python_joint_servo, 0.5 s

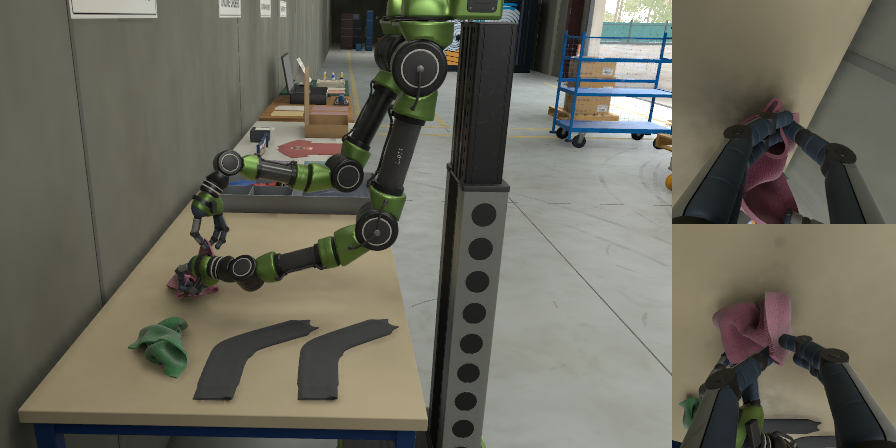R joints -18 20 85 16 -67 159, 613 -18 939, -2 3 -100, -78 -62 0, 6, tips 0 -13 146, 12 3 147, -12 17 147. L joints -3 6 67 130 -25 67, 663 93 863, 63 -49 -61, 70 1 71, 0, tips 0 7 145, 12 1 146, -12 -6 147. Torso joints 713. Base. Camera 254 1590 1556, 0 -95 -32, -100 -1 2
right.servo_j([-0.308, 0.347, 1.476, 0.277, -1.176, 2.769])
right.gripper.move(0.006)
right.move_thumb(0.000, -0.013, 0.146)
right.move_index(0.012, 0.003, 0.147)
right.move_middle(-0.012, 0.017, 0.147)
left.servo_j([-0.048, 0.104, 1.166, 2.276, -0.441, 1.171])
left.gripper.move(0.000)
left.move_thumb(0.000, 0.007, 0.145)
left.move_index(0.012, 0.001, 0.146)
left.move_middle(-0.012, -0.006, 0.147)
torso.move(0.713)
base.move(0.000, 0.000, 0.000)

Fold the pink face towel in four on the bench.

right.servo_j([-0.262, 0.320, 1.535, 0.392, -1.122, 2.806])
right.gripper.move(0.000)
right.move_thumb(0.000, -0.012, 0.145)
right.move_index(0.012, 0.002, 0.146)
right.move_middle(-0.012, 0.008, 0.147)
left.servo_j([-0.048, 0.104, 1.167, 2.277, -0.440, 1.170])
left.move_thumb(0.000, -0.022, 0.126)
left.move_index(0.012, 0.021, 0.134)
left.move_middle(-0.012, 0.018, 0.134)
